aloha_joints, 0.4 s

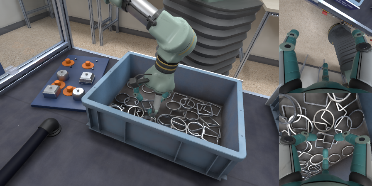R joints 17 91 -42 114 -130 91 32, 282 -533 34, -12 -13 -98, -84 54 3, 50, tips 0 -33 135, 29 17 136, -28 16 135. L joints 120 25 -94 89 -105 123 -68, 481 108 377, 0 0 -100, 0 -100 0, 142, tips 0 82 147, 71 -41 147, -71 -41 147. Torso joints 383. Base. Camera 596 -815 443, -60 46 -65, 55 83 7
[2.098, 0.441, -1.643, 1.555, -1.840, 2.147, -1.178, 1.00, 0.000, 0.082, 0.147, 0.071, -0.041, 0.147, -0.071, -0.041, 0.147, 0.300, 1.596, -0.736, 1.992, -2.274, 1.581, 0.560, 0.35, 0.000, -0.033, 0.135, 0.029, 0.017, 0.136, -0.028, 0.016, 0.135, 0.383, 0.000, 0.000, 0.000]

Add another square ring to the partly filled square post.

[2.098, 0.441, -1.642, 1.556, -1.840, 2.147, -1.178, 1.00, 0.000, 0.082, 0.147, 0.071, -0.041, 0.147, -0.071, -0.041, 0.147, 0.351, 1.734, -0.755, 2.041, -2.110, 1.513, 0.602, 0.25, 0.000, -0.023, 0.130, 0.015, 0.008, 0.129, -0.015, 0.008, 0.128, 0.383, 0.000, 0.000, 0.000]
